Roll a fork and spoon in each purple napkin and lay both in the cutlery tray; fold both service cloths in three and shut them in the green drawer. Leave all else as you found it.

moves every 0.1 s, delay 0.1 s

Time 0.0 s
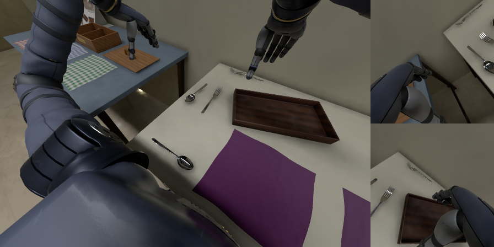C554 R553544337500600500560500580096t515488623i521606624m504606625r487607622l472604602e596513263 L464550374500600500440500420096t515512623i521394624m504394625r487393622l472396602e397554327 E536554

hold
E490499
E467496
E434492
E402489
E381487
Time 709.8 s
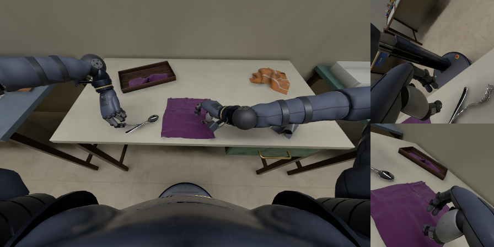C557 R518614336473595514457475587029t515525624i523569625m506569625r490540566l479539559e618545296 L432610330524597506495495600024t515473624i523434625m506433625r490460566l479461559e382534292 E500557

R469500510498498494500e463488529 L484500505496497507500
R468500509498498495500e460489526 L484501505498498505500
R466500509498498495500 L484501505499498504500
R466500509498498495500 L484503505500497503500
R466501509498499495500 L485504504500498504500
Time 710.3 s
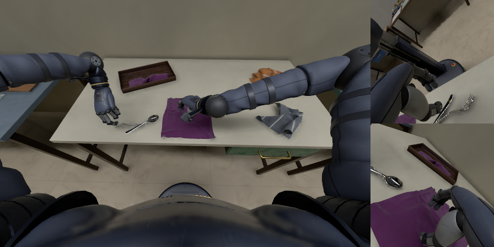C557 R500614342483598509451484586055t515512624i523582625m507582625r490540566l479539559e597538312 L422611333513599501490500600028t515474624i523432625m506431625r490460566l479461559e384534295 E500557

R465502509498499495500e457491515 L486504504500498504500
R465503509498498495500e456490512 L487504504500498504500
R464503508498498495500e457497510 L487505504499498504500
R463504508498499495500e461507508 L488506504499498504500
R463506508498499495500e461511506 L489506504500497504500
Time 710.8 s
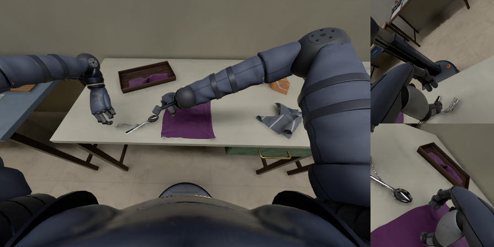C557 R481616347493600504447493585055t515512624i523582625m507582625r490540566l479539559e573534320 L414613336505600500486501599028t515475624i523432625m506431625r490460566l479461559e384535296 E500557

R463507507497498495500 L490507504500497504500
R464505506498498496500 L491506504500498503500
R478504503499499497500 L494504502500499502500
R493501501
hold
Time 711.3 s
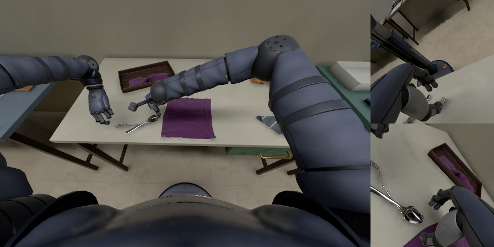C557 R465619350501600499445501584055t515512624i523582625m507582625r490540566l479539559e553538322 L410616337500600500482500598028t515475624i523432625m506431625r490460566l479461559e385536297 E500557

hold
hold
hold
R494506499t500501500i500499500m500499500
R490512498500499500500e492517501
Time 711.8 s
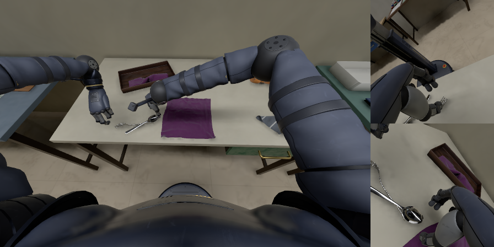C557 R465619350501600500445500584055t515512624i523582625m507582625r490540566l479539559e553538322 L409616337500600500482500598028t515475624i523432625m506431625r490460566l479461559e385536297 E500557

R490514498500498500500e496523501
R491513499e497524500 Le500501500
R493513499500498501500e497523500
R496512499e501519499
R499511499e501517499
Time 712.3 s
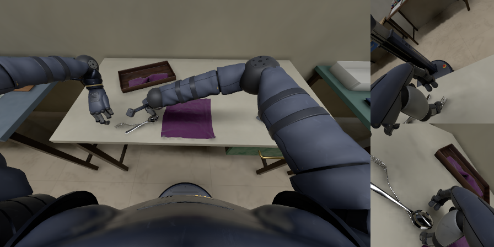C557 R459626349500600499442501582054t515513624i523581625m506581625r490540566l479539559e550549322 L409616337500600500482500598028t515475624i523432625m506431625r490460566l479461559e385536297 E500557

R500510500e501515499
R500511499e502515499
R500509500e501512499
R500509500e502514498
R500507500e502513498
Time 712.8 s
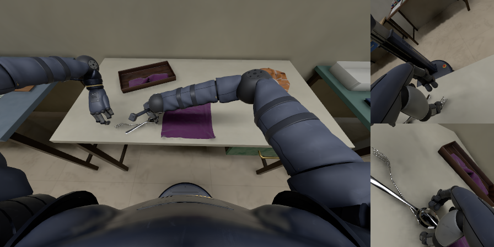C557 R459632349500600500442500582054t515513624i523581625m506581625r490540566l479539559e550558322 L409616337500600500482500598028t515475624i523432625m506431625r490460566l479461559e385536297 E500557

hold
R500501500
R500500500
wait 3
Rt500502500i500499500m500499500
Rt501507499i500497500m500497499r500500499l500501499
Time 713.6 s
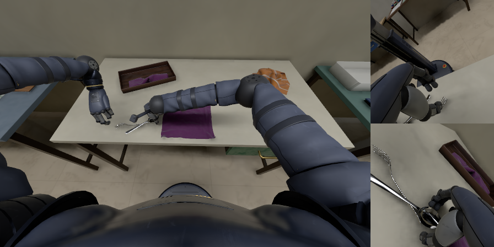C557 R459634349500600500442500582053t515513624i523581625m506581625r490540566l479539559e551561321 L409616337500600500482500598028t515475624i523432625m506431625r490460566l479461559e385536297 E500557

Rt500502500i500499500m500499500r500500499l500501500
Rt500506500i500496500m500497500r500500499l500500499
Rt500499500i500500501m500500501r500500501l500500501
Rt500504500i500498500m500498500r499500500l501500500
Rt500499500i500498500m500497500r500500501l500500501
Rt500504500r500500499
Rt500501500i500497500m500497500r501500500
Rt500502500i500499500m500499500
